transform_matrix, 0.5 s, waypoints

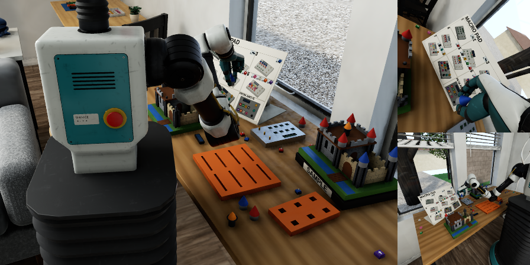R 485 -430 188, -5 -17 -98, 89 -46 3, 16, tips 16 30 124, 24 60 126, 6 62 125, -10 43 56, -22 42 51. Base. Camera -811 -142 728, 86 -11 -50, -13 -99 0
matrix: 0.454 0.890 -0.050 0.485 0.874 -0.455 -0.168 -0.430 -0.173 0.033 -0.984 0.188; gripper: 0.016; thumb: 0.016 0.030 0.124; index: 0.024 0.060 0.126; middle: 0.006 0.062 0.125; ring: -0.010 0.043 0.056; little: -0.022 0.042 0.051
base: 0.000 0.000 0.000

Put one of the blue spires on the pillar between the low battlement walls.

matrix: 0.241 0.970 0.014 0.497 0.954 -0.235 -0.187 -0.330 -0.178 0.059 -0.982 0.141; gripper: 0.001; thumb: 0.015 0.040 0.121; index: 0.023 0.055 0.124; middle: 0.006 0.056 0.122; ring: -0.011 0.043 0.056
